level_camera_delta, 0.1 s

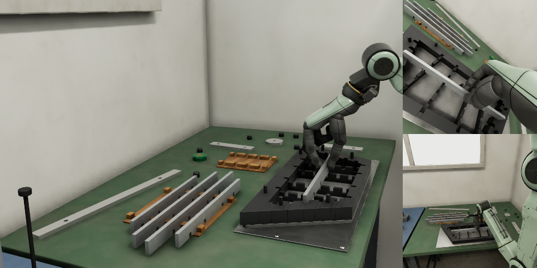R 282 352 1056, 6 100 -2, -90 6 43, 3, tips 20 45 148, 31 67 150, 8 66 149, -14 51 67. Base. Camera 417, -1 25 97, 100 4 0

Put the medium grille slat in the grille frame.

R499502501499500501497t502517494i498490496m499493497r500500500 B500500500
